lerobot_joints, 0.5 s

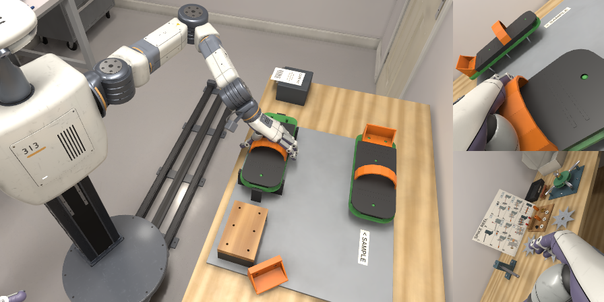R joints 25 69 7 142 -122 72 -43, 479 -260 328, 64 74 -19, 69 -67 -29, 96, tips 15 -12 123, 21 106 124, 4 106 125, -13 107 122, -28 104 102. L joints 83 100 -92 128 -128 58 -117, 427 454 64, 5 -1 -100, -92 -39 -4, 96, tips 14 34 109, 21 -128 109, 4 -125 112, -13 -122 112, -28 -117 92. Torso joints 641. Base. Camera 788 -139 880, -43 48 -76, 75 66 -1
{"right_j1.pos": 25.2, "right_j2.pos": 69.3, "right_j3.pos": 7.1, "right_j4.pos": 141.8, "right_j5.pos": -122.4, "right_j6.pos": 71.5, "right_j7.pos": -43.1, "right_grip.pos": 100, "right_thumb_x.pos": 14.9, "right_thumb_y.pos": -12.0, "right_thumb_z.pos": 123.1, "right_index_x.pos": 21.1, "right_index_y.pos": 105.6, "right_index_z.pos": 124.2, "right_middle_x.pos": 3.9, "right_middle_y.pos": 106.3, "right_middle_z.pos": 125.3, "right_ring_x.pos": -12.6, "right_ring_y.pos": 106.7, "right_ring_z.pos": 121.6, "right_little_x.pos": -28.2, "right_little_y.pos": 104.4, "right_little_z.pos": 102.2, "left_j1.pos": 83.2, "left_j2.pos": 100.2, "left_j3.pos": -92.5, "left_j4.pos": 127.6, "left_j5.pos": -128.4, "left_j6.pos": 58.3, "left_j7.pos": -116.5, "left_grip.pos": 100, "left_thumb_x.pos": 14.0, "left_thumb_y.pos": 33.6, "left_thumb_z.pos": 109.1, "left_index_x.pos": 20.6, "left_index_y.pos": -127.7, "left_index_z.pos": 108.8, "left_middle_x.pos": 3.9, "left_middle_y.pos": -125.5, "left_middle_z.pos": 111.7, "left_ring_x.pos": -12.7, "left_ring_y.pos": -122.2, "left_ring_z.pos": 112.4, "left_little_x.pos": -28.4, "left_little_y.pos": -117.1, "left_little_z.pos": 92.3, "t1.pos": 641.5, "forward.pos": 0.0, "left.pos": 0.0, "turn_left.pos": 0.0}

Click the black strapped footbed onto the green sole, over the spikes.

{"right_j1.pos": 26.4, "right_j2.pos": 69.6, "right_j3.pos": 6.3, "right_j4.pos": 141.5, "right_j5.pos": -122.0, "right_j6.pos": 71.7, "right_j7.pos": -43.0, "right_grip.pos": 100, "right_thumb_x.pos": 14.9, "right_thumb_y.pos": -12.0, "right_thumb_z.pos": 123.1, "right_index_x.pos": 21.1, "right_index_y.pos": 105.6, "right_index_z.pos": 124.3, "right_middle_x.pos": 3.9, "right_middle_y.pos": 106.3, "right_middle_z.pos": 125.3, "right_ring_x.pos": -12.6, "right_ring_y.pos": 106.7, "right_ring_z.pos": 121.6, "right_little_x.pos": -28.2, "right_little_y.pos": 104.3, "right_little_z.pos": 102.2, "left_j1.pos": 83.5, "left_j2.pos": 100.3, "left_j3.pos": -90.5, "left_j4.pos": 128.6, "left_j5.pos": -127.6, "left_j6.pos": 61.1, "left_j7.pos": -117.1, "left_grip.pos": 99, "left_thumb_x.pos": 14.7, "left_thumb_y.pos": 35.5, "left_thumb_z.pos": 107.0, "left_index_x.pos": 21.4, "left_index_y.pos": -129.6, "left_index_z.pos": 107.3, "left_middle_x.pos": 3.8, "left_middle_y.pos": -130.0, "left_middle_z.pos": 108.6, "left_ring_x.pos": -12.7, "left_ring_y.pos": -130.3, "left_ring_z.pos": 104.9, "left_little_x.pos": -30.4, "left_little_y.pos": -124.2, "left_little_z.pos": 84.7, "t1.pos": 639.5, "forward.pos": 0.0, "left.pos": 0.1, "turn_left.pos": 0.0}
